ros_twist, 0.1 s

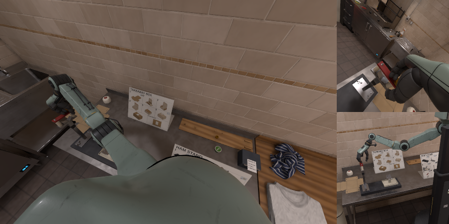R 223 779 354, 0 3 -100, -29 96 3, 40, tips 19 27 149, 31 86 150, 12 85 150, -13 48 80. Base. Head 24 53. Camera 88 26 914, 55 25 -79, 41 -91 0

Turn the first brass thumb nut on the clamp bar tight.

twist: {linear: {x: -0.092, y: 0.095, z: -0.002}, angular: {x: 0.00, y: 0.00, z: 0.00}}
gripper: {position: 0.041}
thumb: {thumb_x: 0.000, thumb_y: 0.000, thumb_z: 0.000}
index: {index_x: 0.000, index_y: 0.000, index_z: 0.000}
middle: {middle_x: 0.000, middle_y: 0.000, middle_z: 0.000}
ring: {ring_x: 0.000, ring_y: 0.000, ring_z: 0.000}
cmd_vel: {linear: {x: 0.005, y: 0.000}, angular: {z: -0.02}}
head: {pan: 0.00, tilt: 0.00}
